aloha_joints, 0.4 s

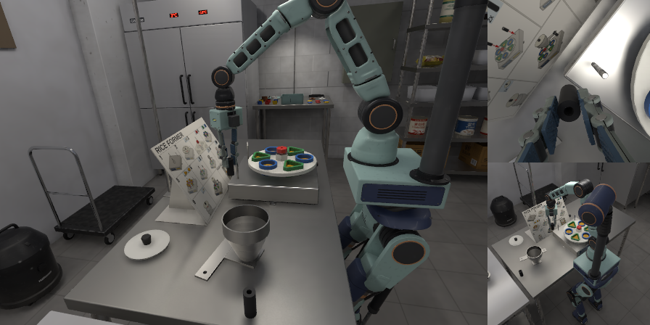R joints 2 24 7 105 -3 51 44, 502 34 169, 1 1 -100, -60 -80 -1, 26. Torso joints 397. Base. Camera 257 839 502, 22 -90 -38, -98 -21 -6
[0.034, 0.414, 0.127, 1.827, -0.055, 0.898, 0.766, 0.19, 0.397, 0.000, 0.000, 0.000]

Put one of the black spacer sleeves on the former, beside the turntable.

[0.159, 0.349, 0.100, 1.748, -0.036, 1.044, 0.564, 0.00, 0.397, 0.000, 0.000, 0.000]
